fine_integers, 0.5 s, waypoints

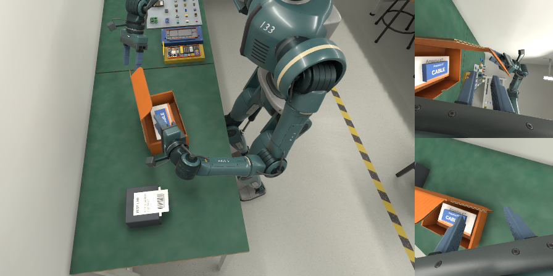R 534 -176 206, 34 43 -84, 52 -83 -22, 68. L 479 123 219, 27 -95 -17, -13 -21 97, 26. Base. Camera 454 647 952, -14 -50 -86, -97 26 0
53357,-17603,20635,-26288,-6674,-6415,6812,47900,12338,21884,17483,850,3363,2581,0,0,0

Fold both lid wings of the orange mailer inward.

53380,-17582,20601,-26301,-6651,-6414,6812,48324,16903,22137,22398,-1668,5017,6754,14,-9,3
